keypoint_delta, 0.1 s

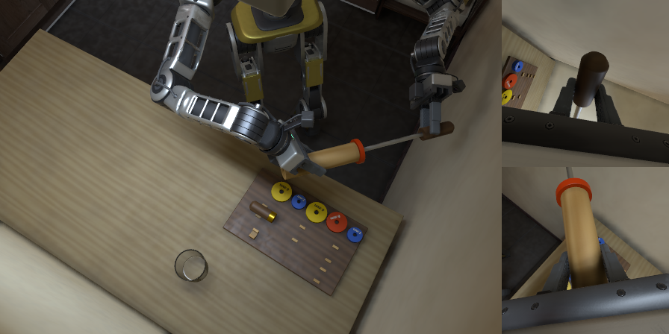R 114 860 332, 68 73 -10, 27 -38 -89, 44. L 389 876 413, -9 13 -99, 11 -98 -14, 30. Base. Camera 1139, -3 94 35, 100 4 0

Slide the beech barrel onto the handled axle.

R535501511502496491497504509 L500500500496528505503470496 B500500500
